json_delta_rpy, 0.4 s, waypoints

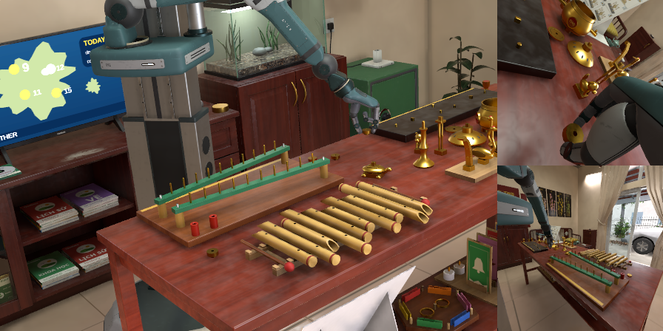R -108 671 862, 0 1 -100, -22 97 1, 13, tips 15 27 124, 15 66 126, 7 44 66. Base. Camera 1891 1069 1551, -87 -34 -36, -33 94 -10

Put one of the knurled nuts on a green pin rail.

{"arm": {"position": {"x": 48.9, "y": -56.4, "z": 53.3}, "rotation": {"roll": -0.1, "pitch": 0.1, "yaw": -0.5}, "grip": 0.00, "thumb": {"thumb_x": 0.9, "thumb_y": 8.5, "thumb_z": -1.4}, "index": {"index_x": 2.0, "index_y": -7.9, "index_z": -2.0}, "middle": {"middle_x": 0.0, "middle_y": 0.0, "middle_z": -2.3}}}
